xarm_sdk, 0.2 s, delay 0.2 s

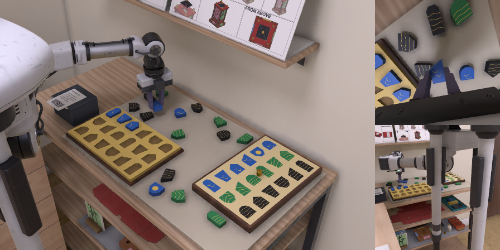R 812 32 860, 1 0 -100, 87 -49 1, 29. Base. Camera -192 -720 1722, 68 42 -61, 53 -85 1
arm.set_servo_cartesian([812.2, 32.3, 859.7, 179.4, -0.3, 60.7])
arm.set_gripper_position(224)
base.move(0.0, 0.0, 0.0)

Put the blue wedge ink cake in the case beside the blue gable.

arm.set_servo_cartesian([735.0, 9.0, 869.9, 179.7, 0.3, 17.6])
arm.set_gripper_position(177)
base.move(-0.2, 0.0, 0.0)
